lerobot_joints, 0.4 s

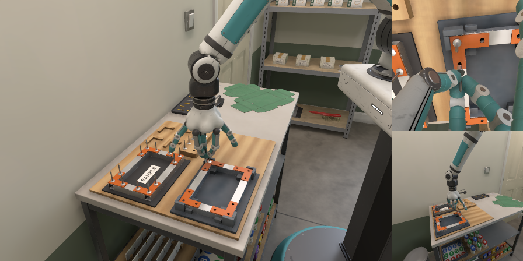R joints -10 39 103 0 38 -88, 586 91 93, 0 -1 -100, -14 99 -1, 0, tips 0 -7 146, 94 -31 143, 7 7 147, -3 4 148, -93 -30 144. Torso joints 775. Base. Camera 575 779 560, 4 -87 -50, -100 -3 -3
{"j1.pos": -9.8, "j2.pos": 39.1, "j3.pos": 103.0, "j4.pos": -0.4, "j5.pos": 37.7, "j6.pos": -87.7, "grip.pos": 0, "thumb_x.pos": 0.0, "thumb_y.pos": -6.6, "thumb_z.pos": 145.9, "index_x.pos": 93.5, "index_y.pos": -30.6, "index_z.pos": 143.4, "middle_x.pos": 6.7, "middle_y.pos": 6.9, "middle_z.pos": 146.7, "ring_x.pos": -3.2, "ring_y.pos": 3.6, "ring_z.pos": 147.7, "little_x.pos": -92.8, "little_y.pos": -30.2, "little_z.pos": 143.8, "t1.pos": 775.2, "forward.pos": 0.0, "left.pos": 0.0, "turn_left.pos": 0.0}

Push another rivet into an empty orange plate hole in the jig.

{"j1.pos": -10.2, "j2.pos": 39.8, "j3.pos": 103.0, "j4.pos": 0.0, "j5.pos": 37.1, "j6.pos": -87.6, "grip.pos": 0, "thumb_x.pos": 0.0, "thumb_y.pos": -0.4, "thumb_z.pos": 142.3, "index_x.pos": 91.5, "index_y.pos": -29.6, "index_z.pos": 144.4, "middle_x.pos": 1.7, "middle_y.pos": -1.1, "middle_z.pos": 141.7, "ring_x.pos": 0.5, "ring_y.pos": -0.2, "ring_z.pos": 144.9, "little_x.pos": -90.8, "little_y.pos": -29.2, "little_z.pos": 144.7, "t1.pos": 775.2, "forward.pos": -0.3, "left.pos": -0.2, "turn_left.pos": 0.0}
